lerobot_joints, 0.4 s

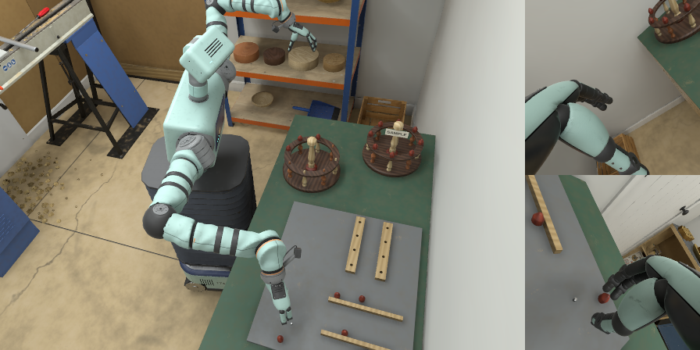R joints 122 119 -126 100 87 -83 108, 385 -647 966, -1 1 -100, 28 -96 -2, 28, tips 13 19 104, 20 60 105, 5 60 105. L joints 62 127 -30 123 131 -74 52, 401 369 1148, 0 0 -100, -100 0 0, 81, tips 13 10 103, 18 -89 104, 3 -90 105. Torso joints 207. Base. Camera 452 -1070 2014, -12 65 -75, 99 10 -8
{"right_j1.pos": 122.2, "right_j2.pos": 119.4, "right_j3.pos": -125.6, "right_j4.pos": 100.2, "right_j5.pos": 87.3, "right_j6.pos": -83.5, "right_j7.pos": 107.9, "right_grip.pos": 35, "right_thumb_x.pos": 12.5, "right_thumb_y.pos": 19.2, "right_thumb_z.pos": 104.3, "right_index_x.pos": 20.3, "right_index_y.pos": 59.9, "right_index_z.pos": 105.2, "right_middle_x.pos": 5.0, "right_middle_y.pos": 59.8, "right_middle_z.pos": 105.4, "left_j1.pos": 61.7, "left_j2.pos": 126.5, "left_j3.pos": -29.8, "left_j4.pos": 122.8, "left_j5.pos": 131.1, "left_j6.pos": -74.1, "left_j7.pos": 52.0, "left_grip.pos": 100, "left_thumb_x.pos": 12.7, "left_thumb_y.pos": 10.3, "left_thumb_z.pos": 103.3, "left_index_x.pos": 17.8, "left_index_y.pos": -89.1, "left_index_z.pos": 104.2, "left_middle_x.pos": 3.4, "left_middle_y.pos": -89.6, "left_middle_z.pos": 105.2, "t1.pos": 206.5, "forward.pos": 0.0, "left.pos": 0.0, "turn_left.pos": 0.0}

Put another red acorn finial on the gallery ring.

{"right_j1.pos": 110.3, "right_j2.pos": 114.8, "right_j3.pos": -124.7, "right_j4.pos": 88.4, "right_j5.pos": 86.3, "right_j6.pos": -66.9, "right_j7.pos": 99.2, "right_grip.pos": 35, "right_thumb_x.pos": 12.7, "right_thumb_y.pos": 18.9, "right_thumb_z.pos": 104.3, "right_index_x.pos": 20.4, "right_index_y.pos": 59.9, "right_index_z.pos": 105.2, "right_middle_x.pos": 5.0, "right_middle_y.pos": 59.8, "right_middle_z.pos": 105.4, "left_j1.pos": 61.7, "left_j2.pos": 126.5, "left_j3.pos": -29.9, "left_j4.pos": 122.8, "left_j5.pos": 131.1, "left_j6.pos": -74.1, "left_j7.pos": 52.0, "left_grip.pos": 100, "left_thumb_x.pos": 12.7, "left_thumb_y.pos": 10.3, "left_thumb_z.pos": 103.3, "left_index_x.pos": 17.8, "left_index_y.pos": -89.1, "left_index_z.pos": 104.2, "left_middle_x.pos": 3.4, "left_middle_y.pos": -89.6, "left_middle_z.pos": 105.2, "t1.pos": 206.7, "forward.pos": 0.0, "left.pos": 0.0, "turn_left.pos": 0.0}
